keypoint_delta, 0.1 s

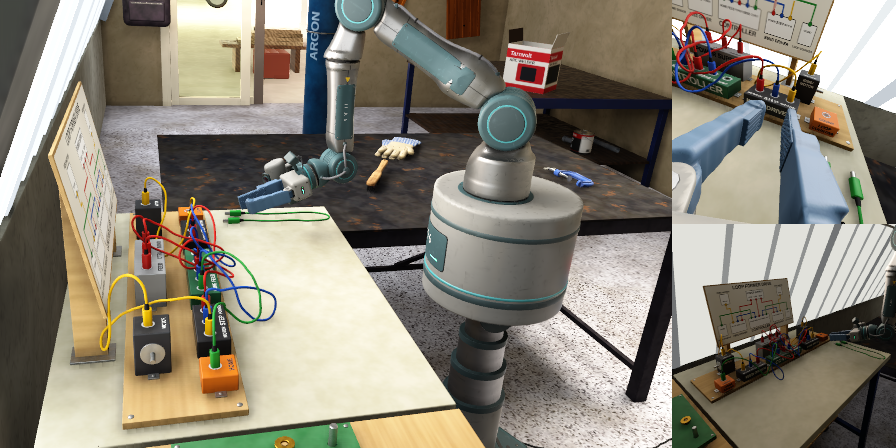R -174 564 1456, -86 29 -43, -43 5 90, 24. Base. Camera 655, 3 38 92, 100 -7 0

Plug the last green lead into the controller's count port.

R502497551492510516498510519 B500500500
